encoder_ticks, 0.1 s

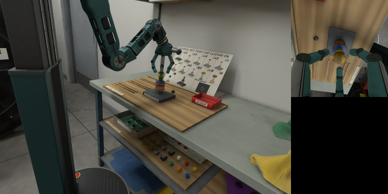R joints -28 12 120 -10 -93 -169, 436 168 165, 0 0 -100, -97 -22 0, 63, tips 0 -40 152, 34 20 152, -34 20 152. Torso joints 759. Base. Camera 153 -738 398, 20 90 -38, 98 -19 6
1729,2185,3412,1937,995,127,63,0,-40,152,34,20,152,-34,20,152,759,0,0,2048

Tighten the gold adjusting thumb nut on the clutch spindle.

1729,2185,3410,1938,996,126,55,0,-36,152,30,18,152,-30,18,152,759,0,0,2048
